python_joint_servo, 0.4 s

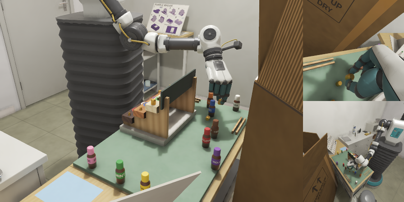R joints 29 -4 65 -38 -77 67, 563 -282 122, 1 0 -100, 47 -88 0, 4, tips 15 33 124, 16 60 125, 7 44 66, -10 41 59, -21 41 53. Torso joints 450. Base. Camera 577 -1140 513, -27 86 -43, 95 30 0
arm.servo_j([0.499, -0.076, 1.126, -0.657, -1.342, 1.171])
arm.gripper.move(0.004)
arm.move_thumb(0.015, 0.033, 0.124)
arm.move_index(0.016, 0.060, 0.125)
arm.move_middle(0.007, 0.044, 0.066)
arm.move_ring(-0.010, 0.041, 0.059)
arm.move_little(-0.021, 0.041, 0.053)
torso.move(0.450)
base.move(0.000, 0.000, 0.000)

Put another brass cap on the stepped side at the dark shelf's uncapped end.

arm.servo_j([0.414, -0.047, 1.571, -0.623, -1.651, 0.973])
arm.gripper.move(0.000)
arm.move_thumb(0.016, 0.042, 0.121)
arm.move_index(0.017, 0.051, 0.122)
arm.move_middle(0.007, 0.044, 0.064)
arm.move_ring(-0.010, 0.042, 0.057)
arm.move_little(-0.021, 0.041, 0.052)
